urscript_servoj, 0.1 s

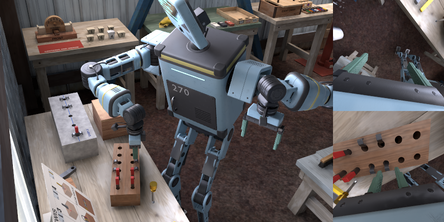R joints 102 26 -98 109 -98 82 -47, 412 -75 120, 0 0 -100, -76 -65 1, 34. L joints 33 101 11 128 -65 103 -139, 290 406 361, 0 0 -100, 0 -100 0, 110. Torso joints 472. Base. Camera 1240 649 1095, -68 -47 -56, -58 81 3
servoj([1.7821, 0.4577, -1.7140, 1.8973, -1.7114, 1.4269, -0.8276]) # right
rq_move(175) # right
servoj([0.5801, 1.7631, 0.1863, 2.2387, -1.1300, 1.8049, -2.4297]) # left
rq_move(0) # left
set_torso([0.472])
set_base([0.000, 0.000, 0.0000])

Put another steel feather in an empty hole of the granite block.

servoj([1.7691, 0.4479, -1.7200, 1.8856, -1.7274, 1.4150, -0.8251]) # right
servoj([0.5813, 1.7617, 0.1855, 2.2386, -1.1302, 1.8054, -2.4296]) # left
set_base([0.000, 0.000, 0.0003])
